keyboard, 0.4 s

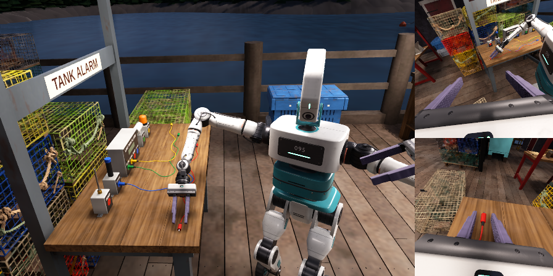R -152 879 997, -4 56 -83, -100 0 5, 42. L 484 492 765, -86 47 18, 25 10 96, 128. Base. Camera 912, -2 43 90, 100 4 0

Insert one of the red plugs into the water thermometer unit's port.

R> a1 f15 s6 x12
